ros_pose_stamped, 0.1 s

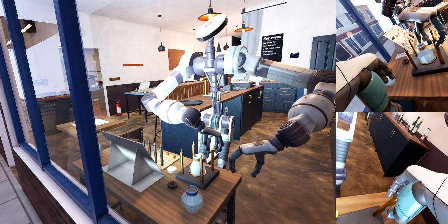R 437 212 880, -3 4 -100, -78 63 5, 21, tips 21 37 153, 34 78 154, 9 79 154. L 569 431 892, 13 -23 -97, -47 84 -26, 68, tips 21 -14 153, 34 -102 155, 9 -102 154. Base. Camera 1310 658 1338, -73 -65 -22, -65 76 -6
right_pose: {position: {x: 0.4370, y: 0.2125, z: 0.8795}, orientation: {x: 0.430, y: -0.903, z: -0.024, w: 0.003}}
right_gripper: {position: 0.0212}
right_thumb: {thumb_x: 0.0209, thumb_y: 0.0369, thumb_z: 0.1529}
right_index: {index_x: 0.0342, index_y: 0.0784, index_z: 0.1542}
right_middle: {middle_x: 0.0089, middle_y: 0.0788, middle_z: 0.1538}
left_pose: {position: {x: 0.5690, y: 0.4314, z: 0.8919}, orientation: {x: -0.251, y: 0.959, z: -0.128, w: 0.032}}
left_gripper: {position: 0.0677}
left_thumb: {thumb_x: 0.0213, thumb_y: -0.0140, thumb_z: 0.1532}
left_index: {index_x: 0.0336, index_y: -0.1020, index_z: 0.1546}
left_middle: {middle_x: 0.0087, middle_y: -0.1022, middle_z: 0.1545}
base: {forward: 0.0000, left: 0.0000, turn_left: 0.000}

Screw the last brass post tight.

right_pose: {position: {x: 0.4375, y: 0.2149, z: 0.8805}, orientation: {x: 0.635, y: -0.772, z: -0.015, w: 0.014}}
right_gripper: {position: 0.0216}
right_thumb: {thumb_x: 0.0210, thumb_y: 0.0365, thumb_z: 0.1529}
right_middle: {middle_x: 0.0089, middle_y: 0.0787, middle_z: 0.1538}
left_pose: {position: {x: 0.5688, y: 0.4318, z: 0.8919}, orientation: {x: -0.251, y: 0.959, z: -0.129, w: 0.032}}
left_gripper: {position: 0.0679}
left_thumb: {thumb_x: 0.0213, thumb_y: -0.0141, thumb_z: 0.1533}
left_index: {index_x: 0.0336, index_y: -0.1022, index_z: 0.1546}
base: {forward: -0.0001, left: 0.0000, turn_left: 0.000}
